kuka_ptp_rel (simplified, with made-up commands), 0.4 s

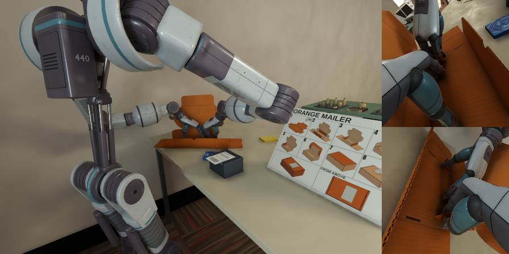R joints 52 40 -69 91 74 -41 -58, 656 -78 32, 37 1 -93, 0 100 1, 0, tips 18 48 152, 26 65 154, 6 65 153. L joints 33 29 -42 93 55 -60 -28, 614 50 19, 2 -1 -100, -47 88 -2, 115, tips 21 13 152, 30 -124 155, 6 -121 152. Torso joints 569. Base. Camera -433 -581 481, 81 50 -29, 50 -86 -9

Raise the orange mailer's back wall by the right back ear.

R: PTP_REL {A1 -0.36, A2 -0.41, A3 -0.07, A4 -0.94, A5 0.27, A6 0.43, A7 -0.84}
L: PTP_REL {A1 0.08, A2 -0.10, A3 -0.02, A4 -0.34, A5 0.10, A6 0.08, A7 -0.20}
L: GRIP(110.6)
